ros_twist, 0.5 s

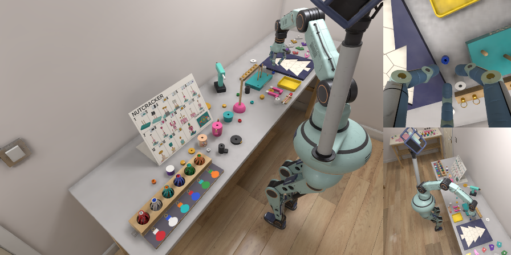R 438 -443 89, -1 0 -100, 78 63 0, 31, tips 0 -23 147, 20 12 146, -20 12 146. Base. Camera -135 1031 970, 49 -52 -70, -76 -65 -6

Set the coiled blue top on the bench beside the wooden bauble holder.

twist: {linear: {x: -0.001, y: 0.000, z: -0.050}, angular: {x: 0.00, y: 0.00, z: 0.00}}
gripper: {position: 0.031}
thumb: {thumb_x: 0.000, thumb_y: 0.000, thumb_z: 0.000}
index: {index_x: 0.000, index_y: 0.000, index_z: 0.000}
middle: {middle_x: 0.000, middle_y: 0.000, middle_z: 0.000}
cmd_vel: {linear: {x: 0.000, y: 0.000}, angular: {z: 0.000}}
